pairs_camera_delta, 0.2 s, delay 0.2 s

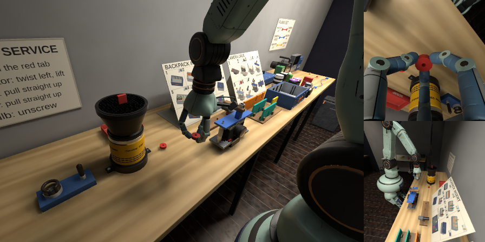R 44 45 533, -8 85 52, -58 39 -72, 20, tips 0 -19 145, 15 9 146, -16 9 145. Base. Camera 1278, 7 -84 -53

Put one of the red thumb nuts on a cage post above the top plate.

position x=+74 y=-49 z=+51 rotation rx=+2.0 ry=-14.0 rz=-9.3 grip=-15 thumb thumb_x=+0 thumb_y=+25 thumb_z=-14 index index_x=-32 index_y=-18 index_z=-25 middle middle_x=+31 middle_y=-19 middle_z=-24
